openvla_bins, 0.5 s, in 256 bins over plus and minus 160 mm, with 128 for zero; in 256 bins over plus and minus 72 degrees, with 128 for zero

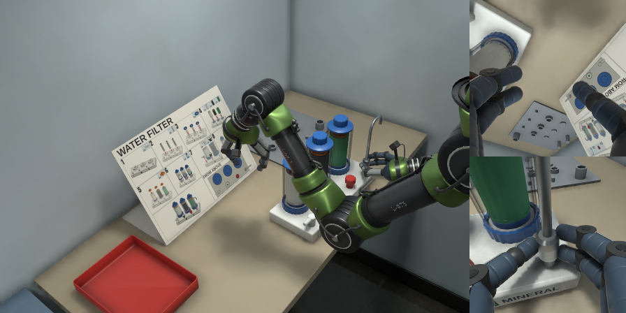R 401 20 1434, -54 -14 83, 79 -44 43, 15, tips 0 -16 144, 12 16 146, -12 15 146. L 35 14 1239, 18 66 73, -95 -8 31, 49, tips 0 34 146, 12 -33 146, -12 -32 147. Base. Camera 1774, -6 -80 -60

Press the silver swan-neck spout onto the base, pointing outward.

129 133 132 128 128 128 0 128 128 128 128 128 128 128 128 128 128 128 128 128 128 128 101 128 128 128 128 128 128 128 128 128 128 128 128
